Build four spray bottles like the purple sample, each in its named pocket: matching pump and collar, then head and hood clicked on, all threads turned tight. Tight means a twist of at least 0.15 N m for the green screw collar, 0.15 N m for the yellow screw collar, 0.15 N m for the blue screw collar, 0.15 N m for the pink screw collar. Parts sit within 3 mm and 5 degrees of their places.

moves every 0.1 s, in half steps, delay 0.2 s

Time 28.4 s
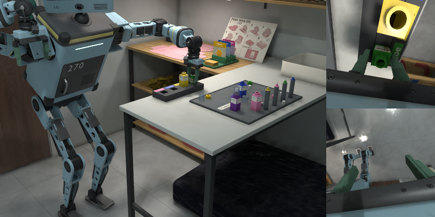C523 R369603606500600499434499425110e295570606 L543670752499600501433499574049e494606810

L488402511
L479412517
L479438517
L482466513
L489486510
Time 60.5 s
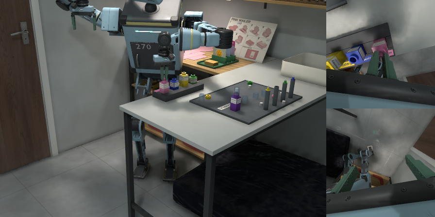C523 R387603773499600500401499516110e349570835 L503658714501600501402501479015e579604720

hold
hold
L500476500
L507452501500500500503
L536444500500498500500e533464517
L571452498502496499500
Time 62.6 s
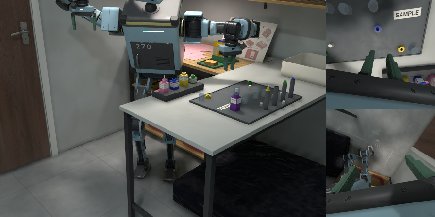C523 R387603773499600500401499516110e349570836 L591644713500600501408501461028e628603778

L624498498499492498500e505508524
L623496499499492498500e504504512
L623496496499492498500e503498501
L623498496499492498500e499498494
L623500496499492498500e497498481
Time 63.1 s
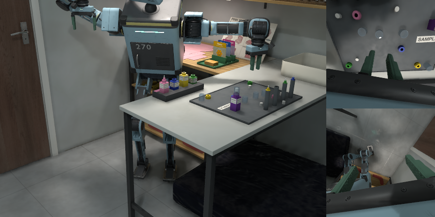C523 R387603773499600499401499516110e349570836 L625643712500600502411501454028e630604786

L623500496499492498500
L618500494499494498500
L606504493499494498500
L593510494501494497500
L564520494501496497500
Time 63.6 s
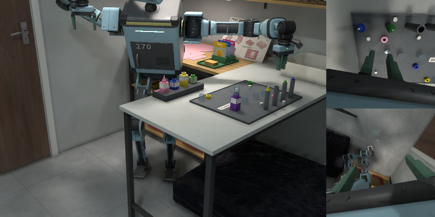C523 R387603773499600500401499516110e349570835 L659643712500600502414501448028e629603780

L536526495
L516518496
hold
hold
hold
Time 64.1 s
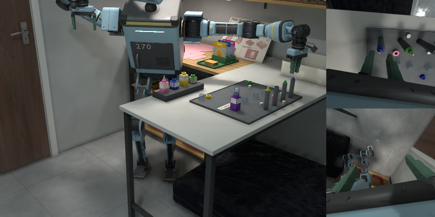C523 R387603773499600500401499516110e349570835 L675648712500600502416501445028e626602769

hold
hold
L498518501
L498536501
L500536500
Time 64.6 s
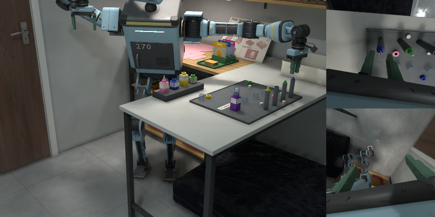C523 R387603773499600500401499516110e349570835 L674648711501600502416501446028e626602769

L500528500
L500518500
L500510500
hold
hold
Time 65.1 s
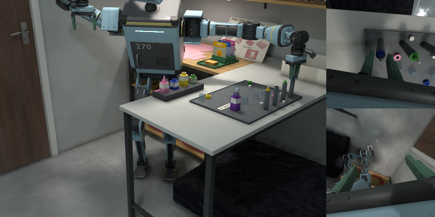C523 R387603773499600500401499516110e349570835 L674656711501600502416502446028e626604770

L500500500500500500480
hold
hold
hold
hold
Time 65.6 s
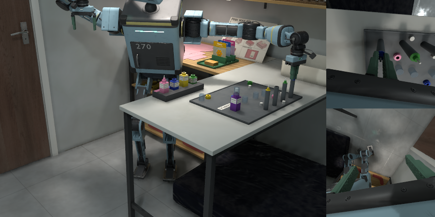C523 R387603773499600500401499516110e349570836 L674656712501600502416502446011e626604770

hold
L500476500
L500448500
L500420500
L494404501
L468408503
L437424505500502500500
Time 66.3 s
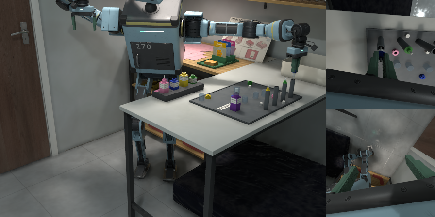C523 R387603773499600500401499516110e349570835 L674643711501600501416501445011e626602769

L415456509
L401484512501502502500
L389500511
Re500500500 L380504511499502503500e509512545
L374506512e507512532
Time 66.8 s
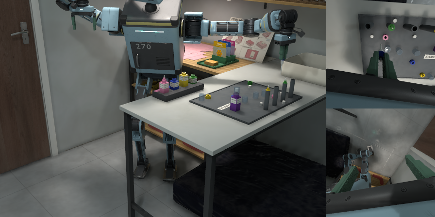C523 R387603773499600500401499516110e349570835 L654629713502600501416502447011e628601778

L372506513502502504500e504510521
L372508513502504504500
L372506513
L369506512501502502500
L369506512
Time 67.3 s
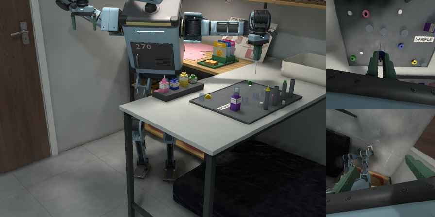C523 R387603773499600500401499516110e349570835 L621631716501600500414501449011e630604787

L370506514501502502500
L372506513501504502500
L372508513
L369508512502502504500
Re499500498 L370506514502502504500e475480423
